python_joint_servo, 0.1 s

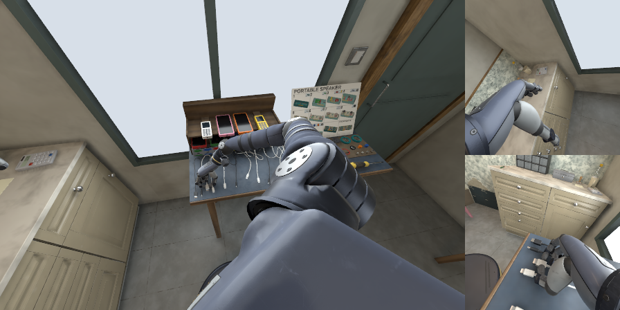R joints 32 61 -67 81 125 -43 -57, 425 -288 1, -28 32 -91, 69 72 4, 4, tips 18 33 106, 18 60 108, 6 44 67, -10 41 60, -21 40 55. L joints 84 15 -50 88 46 -108 51, 608 60 454, 0 0 -100, -100 0 0, 96, tips 15 12 123, 21 -106 124, 4 -106 125, -13 -107 122, -28 -104 102. Torso joints 843. Base. Head -53 50. Camera 97 -61 690, 39 -51 -76, -79 -61 0
right.servo_j([0.557, 1.073, -1.166, 1.409, 2.188, -0.754, -0.996])
right.gripper.move(0.004)
right.move_thumb(0.018, 0.033, 0.106)
right.move_index(0.018, 0.060, 0.108)
right.move_middle(0.006, 0.044, 0.067)
right.move_ring(-0.010, 0.041, 0.060)
right.move_little(-0.021, 0.040, 0.055)
left.servo_j([1.468, 0.267, -0.880, 1.539, 0.794, -1.884, 0.882])
left.gripper.move(0.096)
left.move_thumb(0.015, 0.012, 0.123)
left.move_index(0.021, -0.106, 0.124)
left.move_middle(0.004, -0.106, 0.125)
left.move_ring(-0.013, -0.107, 0.122)
left.move_little(-0.028, -0.104, 0.102)
torso.move(0.843)
base.move(0.000, 0.000, 0.000)
head.move(-0.917, 0.868)

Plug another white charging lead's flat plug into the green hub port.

right.servo_j([0.552, 1.042, -1.157, 1.350, 2.197, -0.775, -1.030])
right.gripper.move(0.000)
right.move_thumb(0.017, 0.035, 0.105)
right.move_index(0.019, 0.056, 0.107)
left.servo_j([1.468, 0.264, -0.881, 1.533, 0.793, -1.881, 0.880])
